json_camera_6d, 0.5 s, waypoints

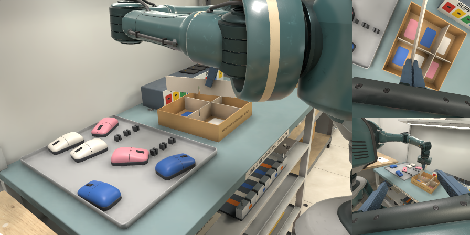R 576 -226 718, -99 12 8, -3 -72 69, 110. L 105 -110 930, -22 80 56, 44 -43 78, 2. Base. Camera 455, -7 -91 -41
{"right": {"position": [0.576, -0.226, 0.718], "rotation": [-0.139, -0.679, -0.721, -0.030, -0.725, 0.688], "gripper": 0.110}, "left": {"position": [0.105, -0.110, 0.930], "rotation": [-0.870, -0.418, 0.261, 0.444, -0.433, 0.785], "gripper": 0.002}, "base": [0.000, 0.000, 0.000]}

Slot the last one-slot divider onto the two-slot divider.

{"right": {"position": [0.576, -0.226, 0.718], "rotation": [-0.139, -0.679, -0.721, -0.030, -0.725, 0.688], "gripper": 0.110}, "left": {"position": [0.131, -0.101, 0.947], "rotation": [-0.871, -0.417, 0.260, 0.440, -0.426, 0.790], "gripper": 0.003}, "base": [0.000, 0.000, 0.000]}
